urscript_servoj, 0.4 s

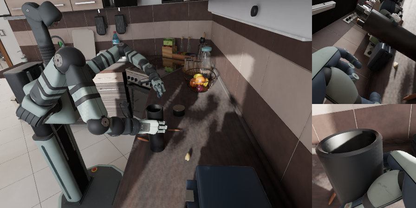R joints 137 -1 -27 115 -68 23 21, 546 -140 988, 18 83 -53, 98 -20 2, 65, tips 12 -4 105, 17 73 105, 3 75 105, -11 73 102. L joints 119 48 52 105 -4 -15 -88, 548 63 1004, 32 -46 -82, -25 80 -55, 33, tips 13 -8 92, 12 -71 93, 5 -37 62, -9 -34 55. Torso joints 664. Camera 642 -738 1431, -13 86 -50, 99 11 -7
servoj([2.3865, -0.0143, -0.4794, 2.0033, -1.1860, 0.4025, 0.3706]) # right
rq_move(49) # right
set_thumb([0.012, -0.004, 0.105]) # right
set_index([0.017, 0.073, 0.105]) # right
set_middle([0.003, 0.075, 0.105]) # right
set_ring([-0.011, 0.073, 0.102]) # right
servoj([2.0827, 0.8357, 0.9034, 1.8310, -0.0636, -0.2648, -1.5441]) # left
rq_move(151) # left
set_thumb([0.013, -0.008, 0.092]) # left
set_index([0.012, -0.071, 0.093]) # left
set_middle([0.005, -0.037, 0.062]) # left
set_ring([-0.009, -0.034, 0.055]) # left
set_torso([0.664])

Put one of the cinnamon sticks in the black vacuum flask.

servoj([2.3691, -0.0069, -0.4747, 1.9964, -1.1848, 0.4037, 0.3656]) # right
rq_move(96) # right
set_thumb([0.012, 0.023, 0.106]) # right
set_index([0.017, 0.054, 0.104]) # right
set_middle([0.003, 0.065, 0.104]) # right
set_ring([-0.010, 0.068, 0.102]) # right
servoj([2.0741, 0.6620, 0.8601, 1.7804, -0.0020, -0.2053, -1.7602]) # left
set_middle([0.005, -0.037, 0.063]) # left
set_ring([-0.009, -0.034, 0.056]) # left
